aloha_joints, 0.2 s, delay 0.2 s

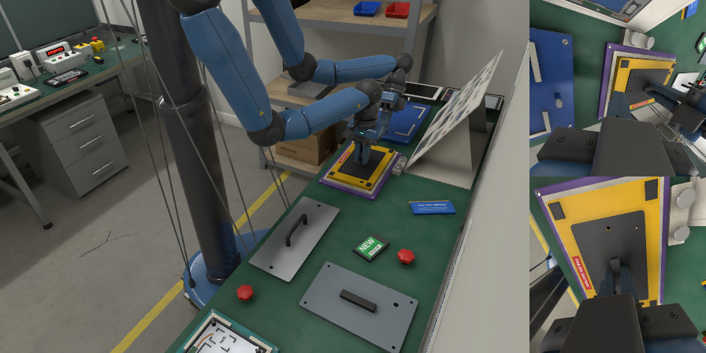R joints -41 13 84 0 -97 -30, 410 67 847, 0 0 -100, 94 -33 0, 13. L joints 13 14 80 31 -111 -26, 468 196 872, -19 -54 -82, -28 -77 57, 0. Torso joints 750. Base. Camera 400 -912 1537, -24 75 -61, 97 24 -9
[0.232, 0.238, 1.404, 0.546, -1.942, -0.450, 0.00, -0.707, 0.221, 1.473, -0.001, -1.698, -0.523, 0.14, 0.750, 0.000, 0.000, 0.000]

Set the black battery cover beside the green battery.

[0.233, 0.240, 1.401, 0.545, -1.942, -0.450, 0.00, -0.707, 0.219, 1.487, 0.000, -1.708, -0.523, 0.00, 0.750, 0.000, 0.000, 0.000]
